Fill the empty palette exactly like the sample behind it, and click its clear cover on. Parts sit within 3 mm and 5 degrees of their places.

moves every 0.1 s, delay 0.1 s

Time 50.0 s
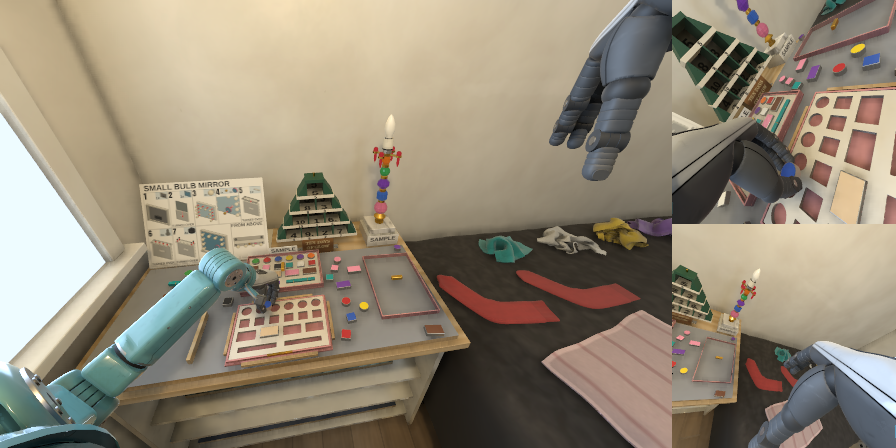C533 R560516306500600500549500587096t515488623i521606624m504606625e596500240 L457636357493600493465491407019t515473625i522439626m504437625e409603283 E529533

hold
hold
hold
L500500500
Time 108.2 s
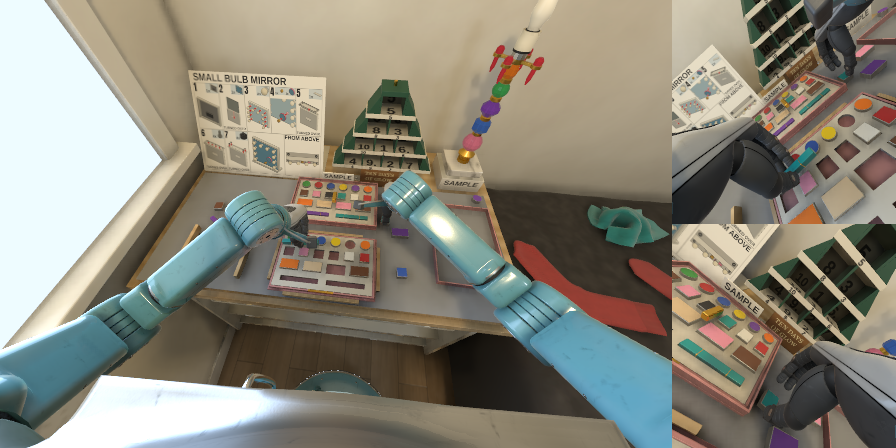C554 R537628351500600502523498597035t515521625i521571625m504572625e579594272 L483624324506600493487494401007t516466624i521443625m504444625e416599268 E504554

L551507456497500498500
L545507461497500499500
L536506468498500499500
L523504480499500499500
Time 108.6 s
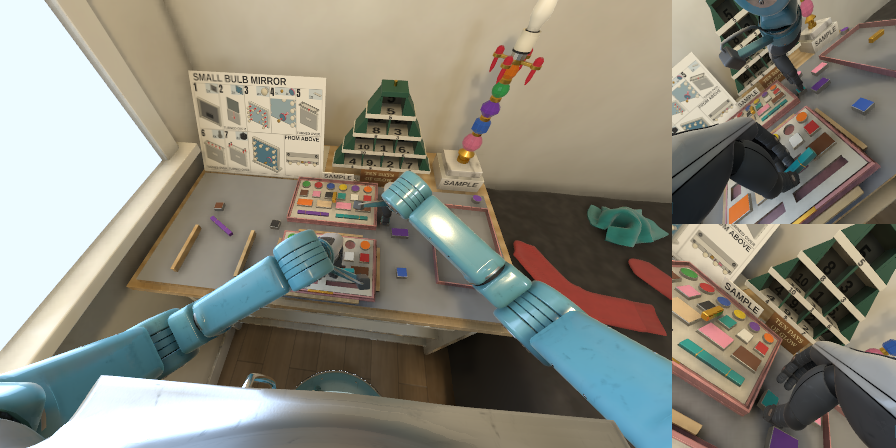C554 R537628351500600502523498597035t515521625i521571625m504572625e579594272 L503626307509599489488491401007t516466624i521443625m504444625e431605264 E504554

L512503490499500499500
hold
L501501499
hold
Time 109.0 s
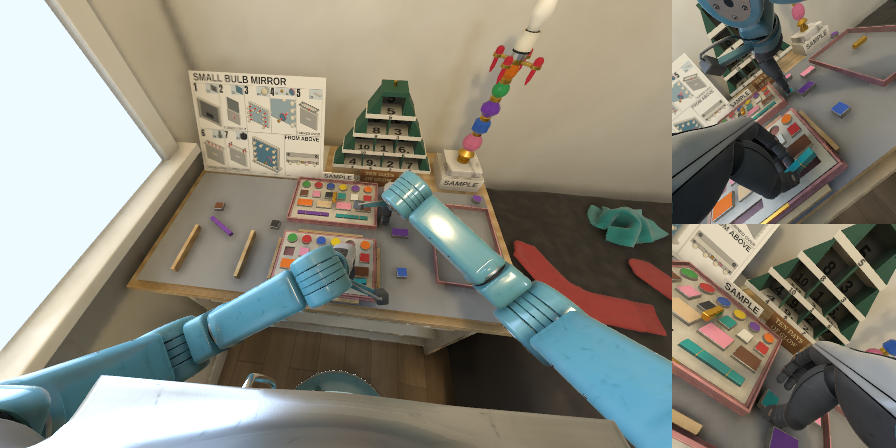C554 R537628351500600502523498597035t515521625i521571625m504572625e579594272 L508627302510599489488490401007t516466624i521443625m504444625e437607262 E504554

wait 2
R500505500 L500503500500503500500
R501510500 L500507500501505500500
R500512500499500500500 L500507500
R500511500 L500505500
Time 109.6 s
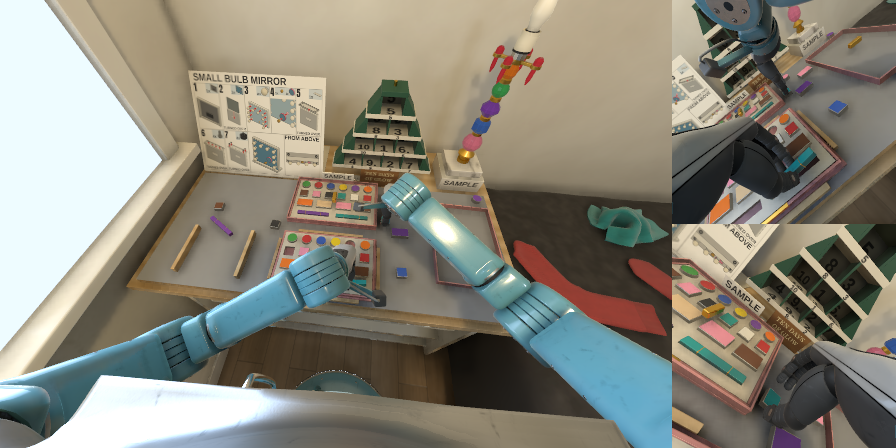C554 R537630351500600502523498597035t515521625i521571625m504572625e579594271 L508629302509599489484490402007t516466624i521443625m504444625e435607262 E504554

R500508500 L500502501
R500504500 L500501502501501500500
L500501501505500499500t500488496
R500501500 L499502498508500499500
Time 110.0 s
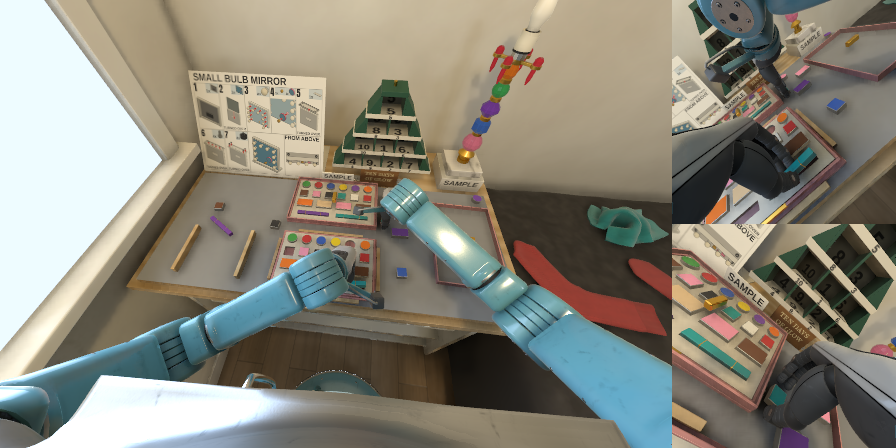C554 R537634351500600502523498597035t515521625i521571625m504572625e579595270 L508630303509599490483492402007t516466624i521443625m504444625e434607261 E504554

L498502496508500499500
R500500500 L498501498506499500500
L498502499504499502500
L498501500502500503500
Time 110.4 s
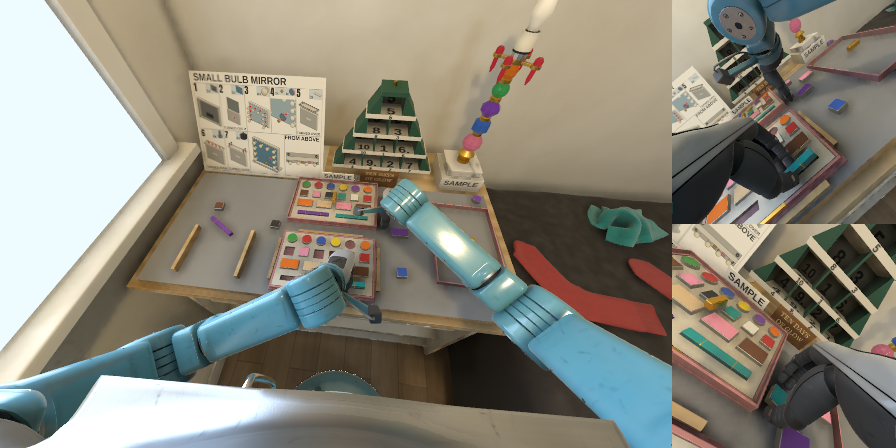C554 R537634351500600502523498597035t515521625i521571625m504572625e579595270 L508631302510599500484501401007t515466624i521443625m504444625e432607259 E504554

hold
hold
hold
Le502502497
Le508506485
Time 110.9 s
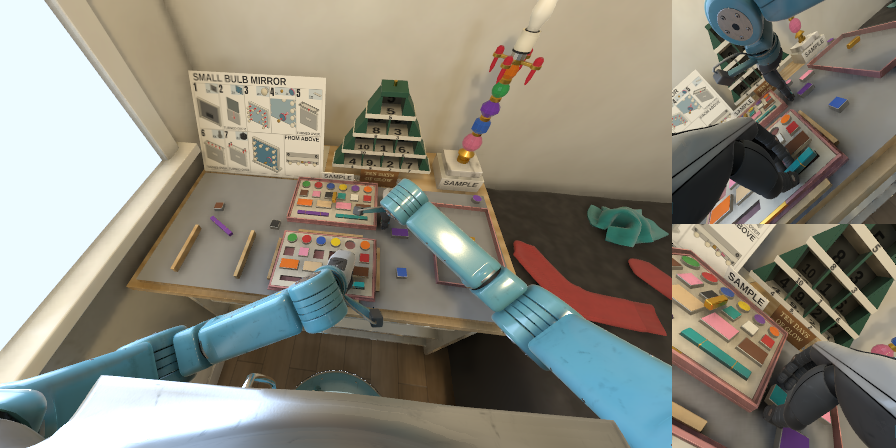C554 R537634351500600502523498597035t515521625i521571625m504572625e579595271 L507631302508600502483503401007t515466624i521443625m504444625e432608258 E504554

Le513509474
Le517509469
Le518508469
hold
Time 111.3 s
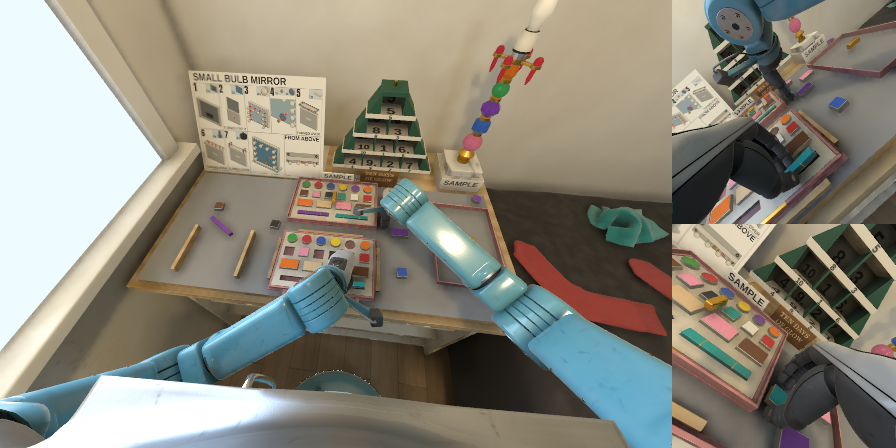C554 R537634351500600502523498597035t515521625i521571625m504572625e579595271 L507631302508600501483503401007t515466624i521443625m504444625e439611247 E504554

Le505501491
hold
hold
hold
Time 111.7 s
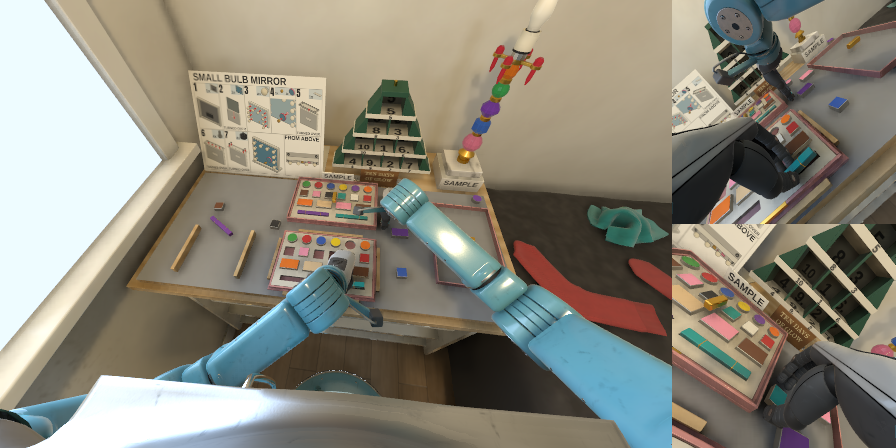C554 R537634351500600502523498597035t515521625i521571625m504572625e579595271 L507631302508600501483503401007t515466624i521443625m504444625e440612244 E504554

Rt500507500i500495500m501495500 Lt499494498i500504499m501503499
Lt500499500i500501500m500501500
Rt500507500i500495500m500495500 Lt500501500i500499500m500499500
Rt500506500i500495500m500495500 Lt500501500i500499500m499498500
Rt500505500i500495500m500495500 Lt500502500i500498500m500497500
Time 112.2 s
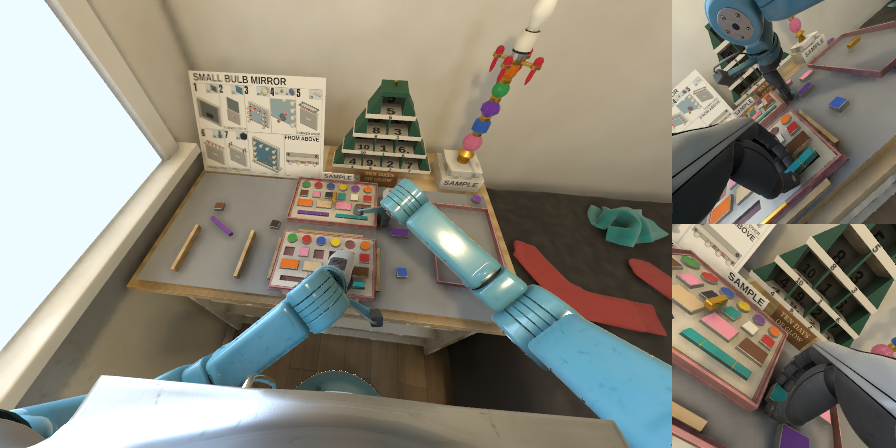C554 R537634351500600502523498597024t516528625i521567625m504567625e579595270 L507631302508600502484503401010t516467624i521442625m504443626e440612244 E504554

R500498500t500501499i500499500m500499500 L500499500
R500492500t500506498i500497499m500499499 L500494500
R499485500t501512496i500494498m500498498 L500490500i500498500m500497500
R497482498501500500500t501515496i500492497m500496498 L497489502t500499500i500498500
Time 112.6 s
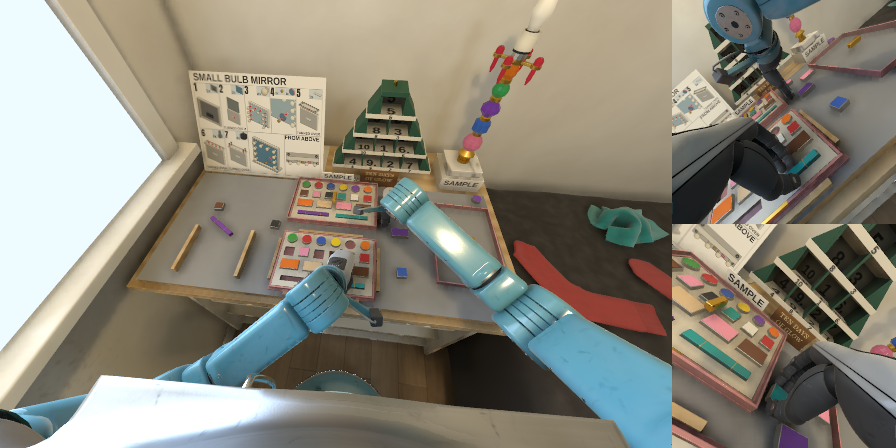C554 R537632351500600502523499597022t516528625i521565626m504565626e579595271 L507630302507600501484503401013t516469624i521441625m504440626e440612245 E504554

R493482494 L492490505500501500500
R484485487501499500500i500492498m500495499 L479491511500504501500t499500500i500499500
R473490479502497501500 L466491518500506501500e465494517
R461496470503496502500 L452493524500508501500e450489518
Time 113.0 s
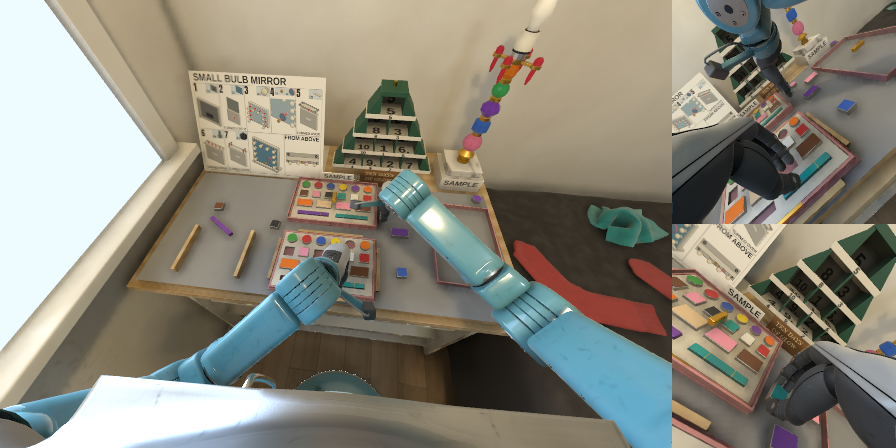C554 R533625348500600503523497597020t516530624i521565625m504565625e578594271 L503626305507600501481503402015t516468624i521439625m504438626e438611247 E504554

R455500464504496502500 L443495529500510501500e443485514
R452504462504496503500 L439497531501511501500
R453508462503495503500e481512486 L439498531501511501500
R458509467503496502500e482509488 L439500531500511502500
